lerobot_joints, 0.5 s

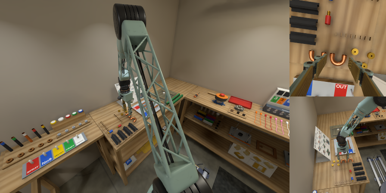R joints 22 41 107 0 32 -111, 725 -285 81, 1 0 -100, 100 -2 1, 75. Torso joints 158. Base. Camera 43 147 759, 60 -60 -53, -71 -71 0
{"j1.pos": 22.3, "j2.pos": 41.3, "j3.pos": 106.8, "j4.pos": 0.0, "j5.pos": 31.6, "j6.pos": -111.5, "grip.pos": 43, "t1.pos": 158.1, "forward.pos": 0.0, "left.pos": 0.0, "turn_left.pos": 0.0}

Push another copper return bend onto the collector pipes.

{"j1.pos": 22.5, "j2.pos": 44.2, "j3.pos": 106.7, "j4.pos": 0.4, "j5.pos": 29.2, "j6.pos": -112.4, "grip.pos": 43, "t1.pos": 158.1, "forward.pos": 0.0, "left.pos": 0.0, "turn_left.pos": 0.0}
